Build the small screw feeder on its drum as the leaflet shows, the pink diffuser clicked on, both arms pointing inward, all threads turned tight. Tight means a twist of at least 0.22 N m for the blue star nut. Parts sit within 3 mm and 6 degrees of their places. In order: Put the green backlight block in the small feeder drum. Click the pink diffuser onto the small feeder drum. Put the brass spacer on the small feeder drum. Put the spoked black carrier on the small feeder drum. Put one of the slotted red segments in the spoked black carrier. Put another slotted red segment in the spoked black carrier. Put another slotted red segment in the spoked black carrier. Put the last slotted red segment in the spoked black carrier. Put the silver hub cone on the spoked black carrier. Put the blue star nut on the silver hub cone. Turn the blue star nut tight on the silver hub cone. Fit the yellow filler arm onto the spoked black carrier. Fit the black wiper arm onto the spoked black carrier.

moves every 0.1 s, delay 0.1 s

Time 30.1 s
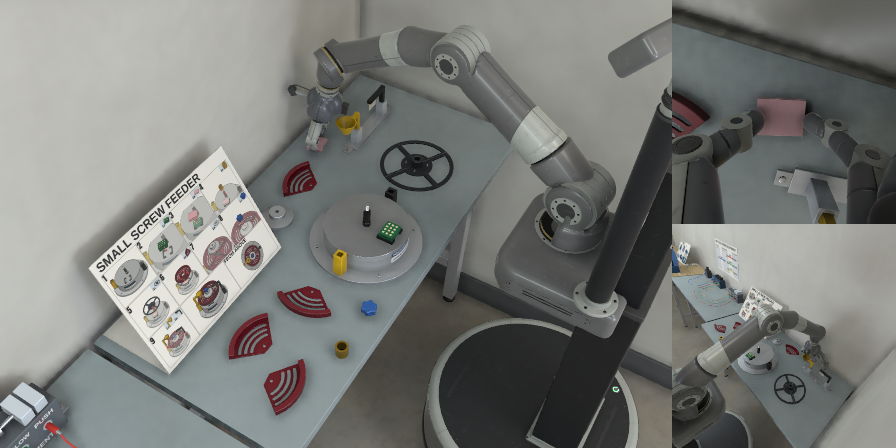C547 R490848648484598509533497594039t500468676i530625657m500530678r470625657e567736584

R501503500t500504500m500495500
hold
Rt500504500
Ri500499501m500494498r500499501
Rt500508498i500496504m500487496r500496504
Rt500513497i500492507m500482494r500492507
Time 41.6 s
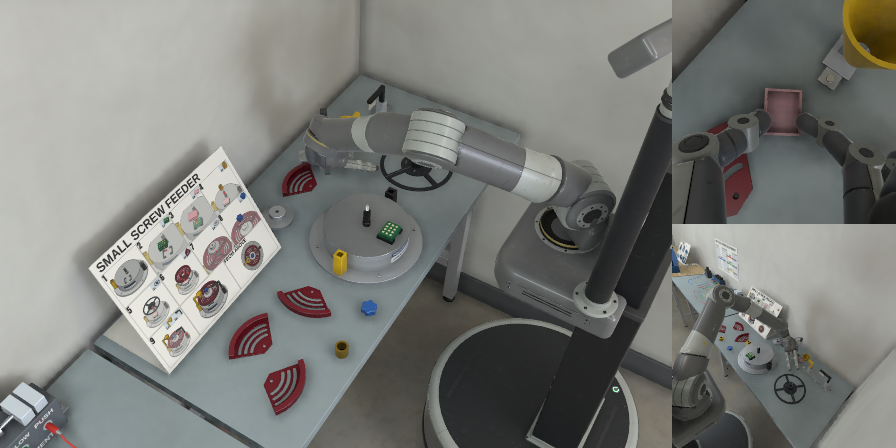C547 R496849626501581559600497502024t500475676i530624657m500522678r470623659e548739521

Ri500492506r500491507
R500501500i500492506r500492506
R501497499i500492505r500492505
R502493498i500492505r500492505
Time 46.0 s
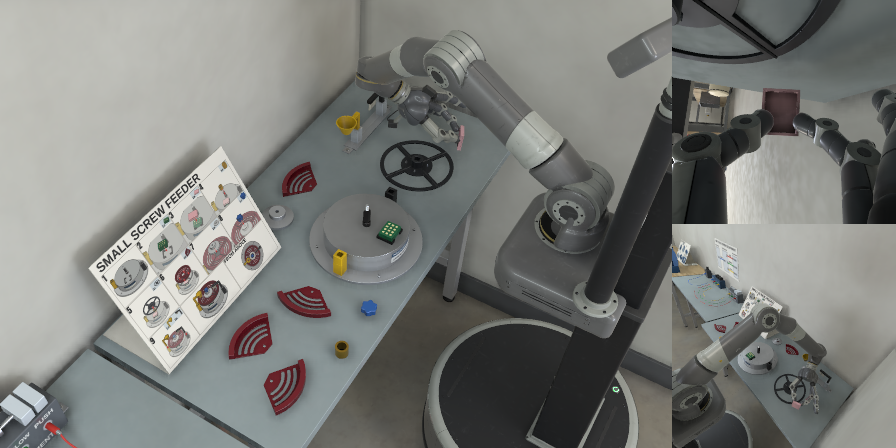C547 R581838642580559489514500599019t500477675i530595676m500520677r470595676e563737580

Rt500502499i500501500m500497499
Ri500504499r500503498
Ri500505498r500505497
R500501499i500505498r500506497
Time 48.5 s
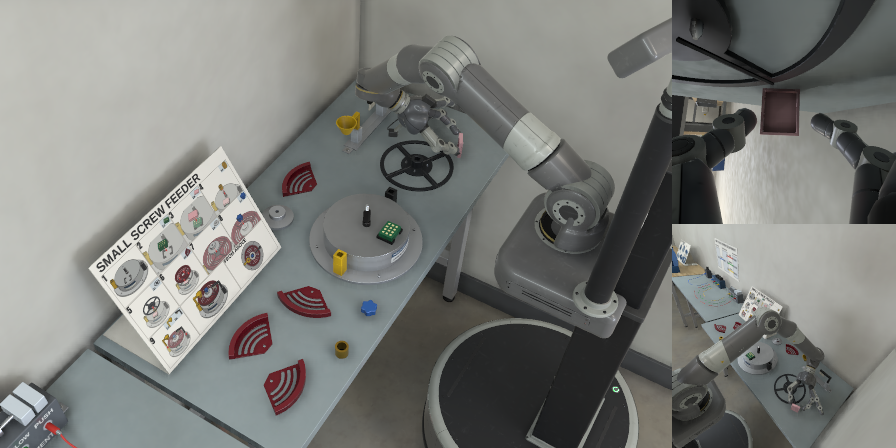C547 R582844642580558490513500599056t500459676i530625657m500539678r470624657e561741581

R500499500501500507500
R502497499502500513500
R502495498503500519500
R502495499504501523500
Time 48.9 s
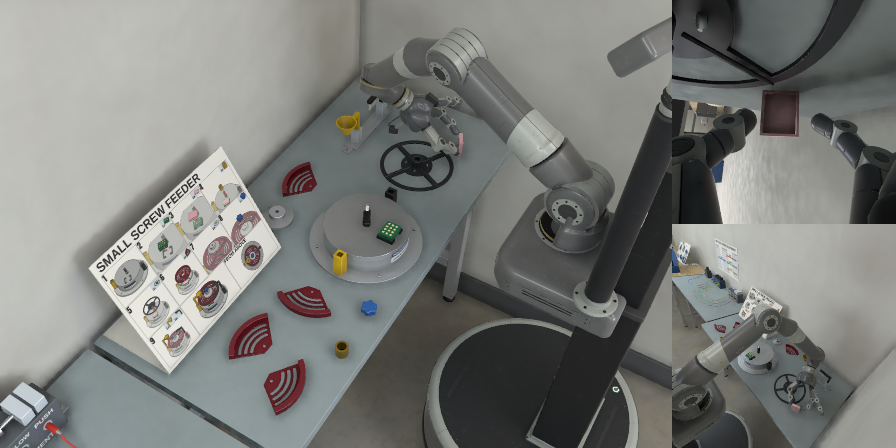C547 R582844642576564491513500599057t500459676i530625657m500539678r470624657e566735581

R502495499504501525500
R503496498504501526500
R504497498504501526500
R506498499504500525500
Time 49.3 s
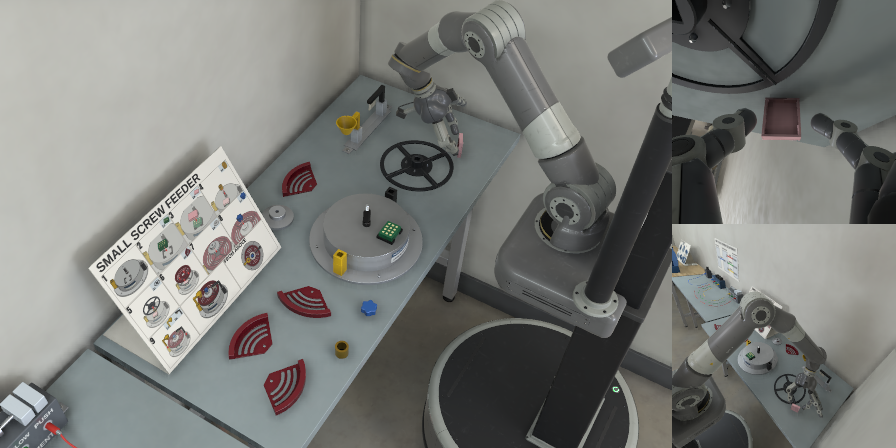C547 R582843641545589495514499599057t500459676i530625657m500539678r470624657e584717578

R507500499504500526500
R507501498503500526500
R508501499503500525500
R507502499504500523500e538489497
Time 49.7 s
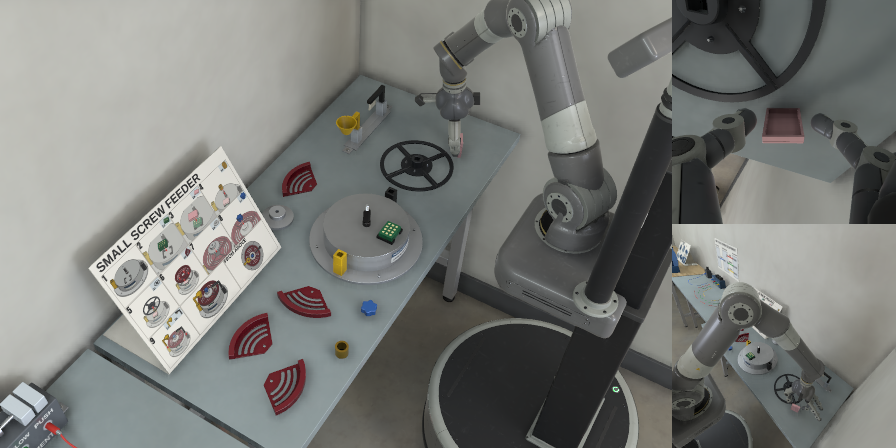C547 R584843641509600500514499599057t500459676i530625657m500539678r470624657e603705575

R507502499504500522500e532493498
R507502499503500522500e529496502
R507503499503500521500e529499507
R507503500503500520500e528502510
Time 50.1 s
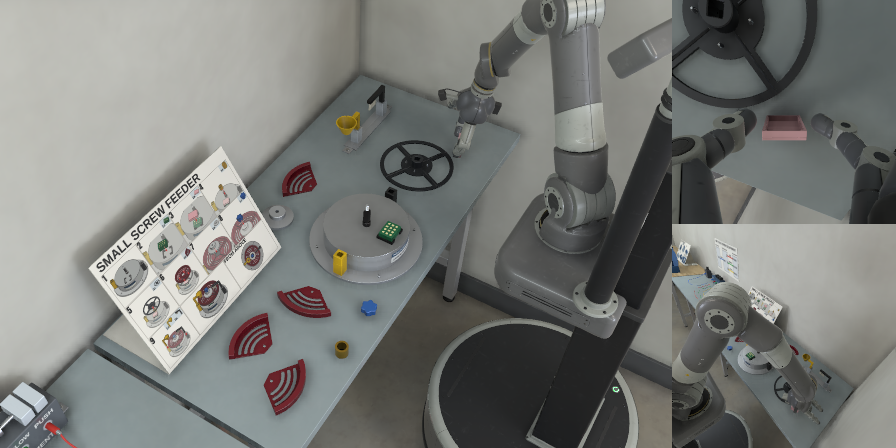C547 R586844640476597505514498599057t500459676i530625657m500539678r470624657e618702575

R507504499503500519500e528505513
R506504499503501519500
R506505500503501517500
R504504500503501512500
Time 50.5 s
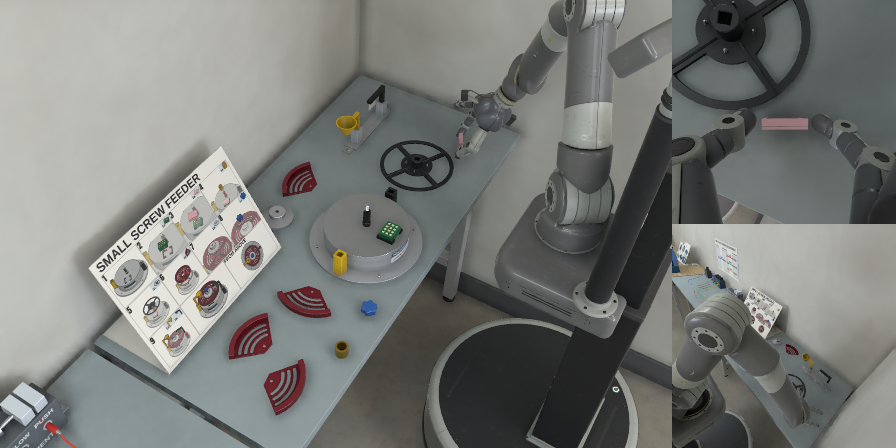C547 R588845640453588509515498599057t500459676i530625657m500539678r470624657e630703579

R500502500501501506500
R499500500
hold
hold
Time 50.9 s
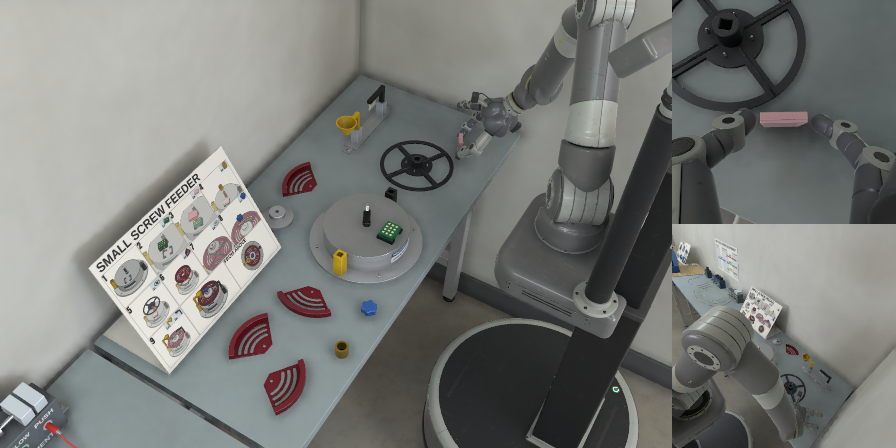C547 R589846640441580512517497599057t500459676i530625657m500539678r470624657e635705583

R500500500500498501500
R499500500500496501500t500501500m500499500
R499500500500496500500t500505500m500495500
hold
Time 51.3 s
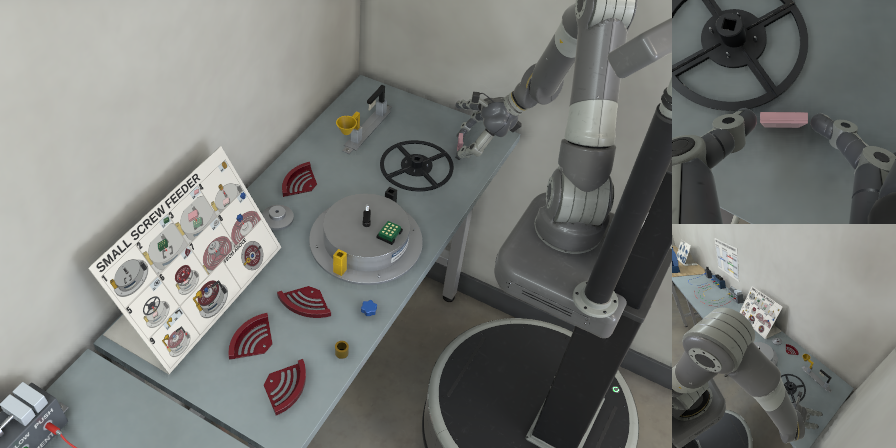C547 R589846640440579510513497599056t500459676i530625657m500539678r470624657e636706583

Rt500505500m500495500
Rt500505500m500495500
Rt500506500m500495500
Rt500506500m500495500
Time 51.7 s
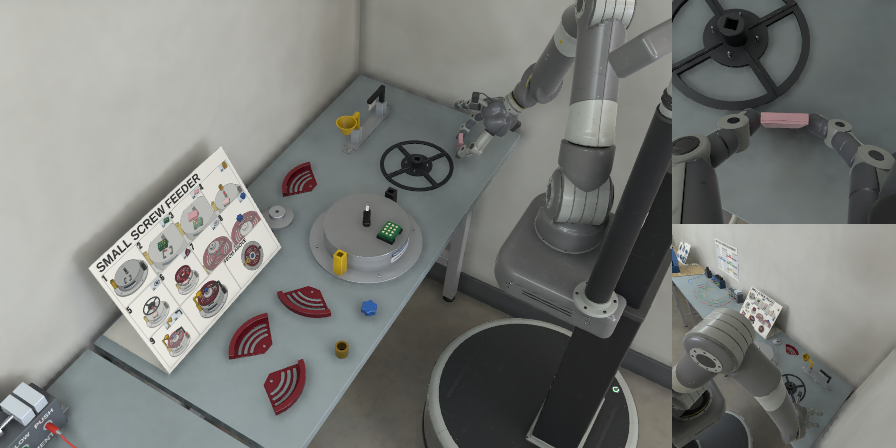C547 R589846640440580510512497599046t500464676i530625657m500533678r470624657e636706584

Rt500506500m500495500
Rt500505499i500499501m500491498r500499501
Rt500514495i500493506m500478492r500494505
Rt500522492m500465486r500493506
R499494499t500523491i500492506m500464485r500492506
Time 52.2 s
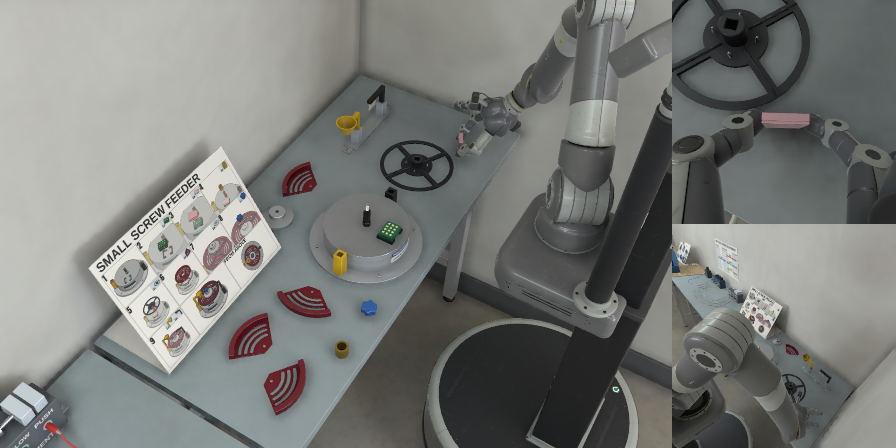C547 R589846640440580510512497599038t500469676i530623658m500530678r470623659e636706584

R498485498500501499500t500524491i500492506m500463485r500492506
R494481490499506495500i500492506r500492506
R488484480497513490500i500492505r500492505
R484488476497515488500i500492505r500492505
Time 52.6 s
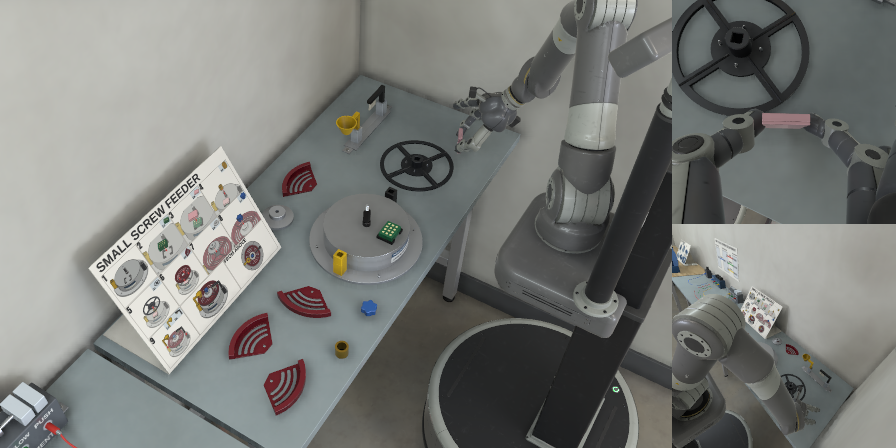C547 R587840637445583513519498598036t500470675i530612667m500529678r470612667e633702577

R486492479497513490500i500492505r500492505
R489494483497511491500i500492505r500492505
R490495484497510492500i500492505r500492505
R489496484497510493500
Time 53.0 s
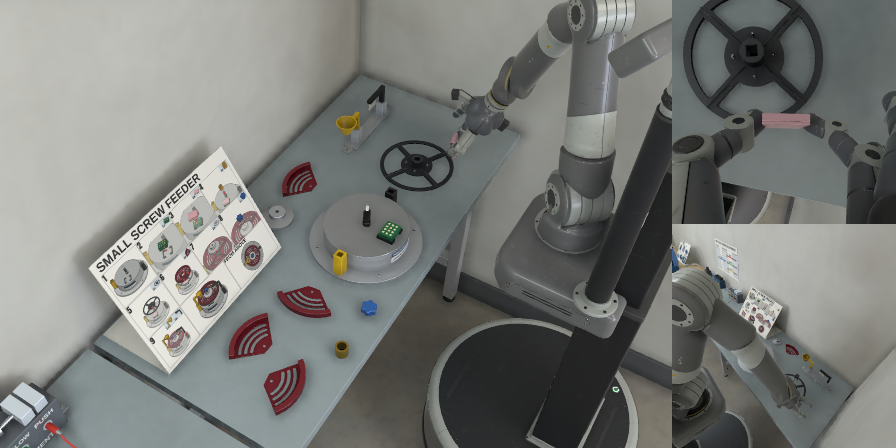C547 R582837628461590518538498593036t500470675i530602673m500529678r470602673e625695560

R490497485496510493500
R490496486496509493500
R490496486496509493500
R489497485495510493500
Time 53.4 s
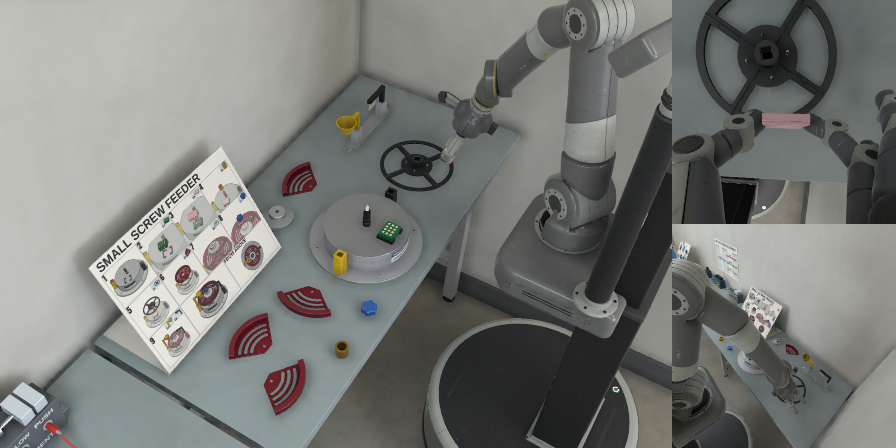C547 R577835621474595518551498586036t500470675i530598676m500529678r470598676e622693552

R488497484495511493500i500501499r500501499
R488497483494512493500
R488496483493513492500
R485496478491515491500i500498500r500498500
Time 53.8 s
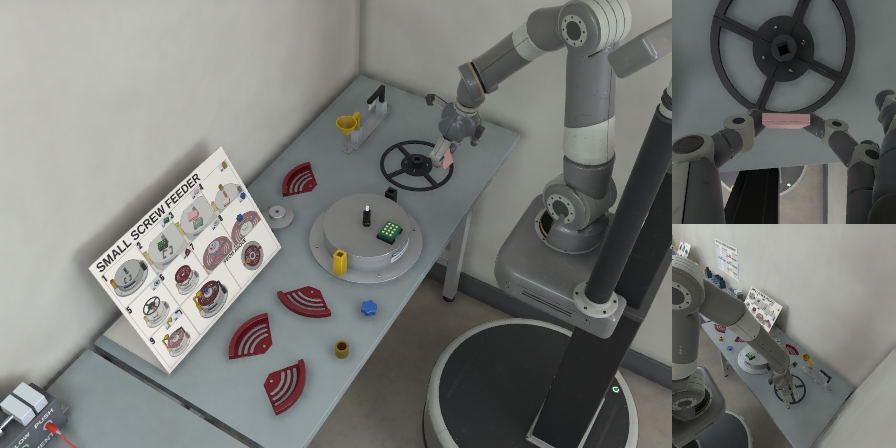C547 R572834614487598513565498576036t500470675i530598675m500529678r470598675e619693548

R481495473489518490500
R480495471488520489500i500496501r500497501
R480496471486521490500
R480496471485521492500
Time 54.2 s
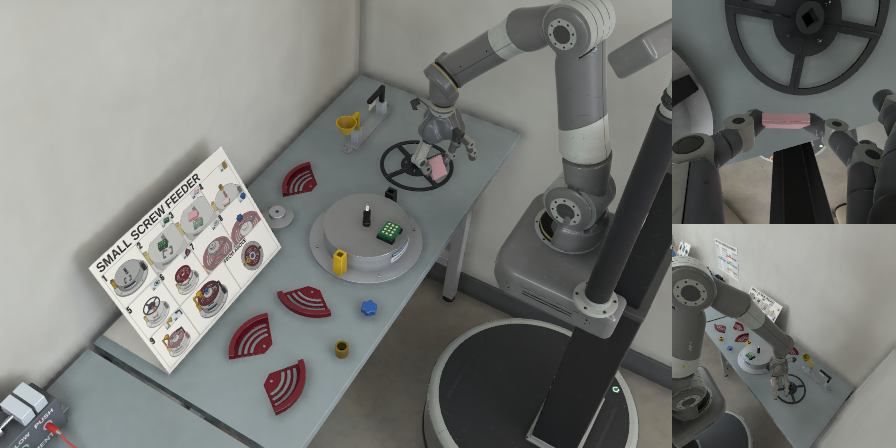C547 R565831602504600499584497555036t500470675i530595676m500529678r470596676e612694549

R480496470484520494500
R480496470483520495500
R480496471483521496500
R481497471483521497500
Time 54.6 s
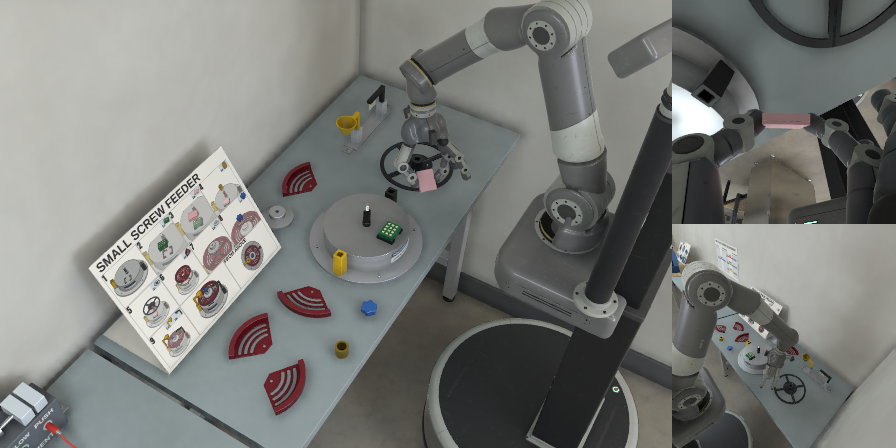C547 R556829588510596473596498526036t500470675i530594676m500529678r470595676e604697554

R482497470483521499500
R482497470483521501500
R482497471482520502500
R482498470482521503500
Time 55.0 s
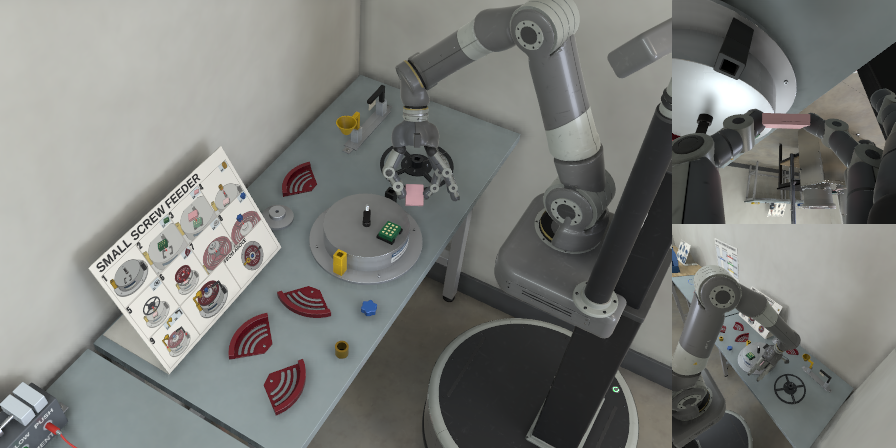C547 R549828576501588452600498499036t500470675i530594676m500529678r470595676e599700558

R482499470483521504500
R483500470484521506500
R483501471484521507500
R485505476487518507500
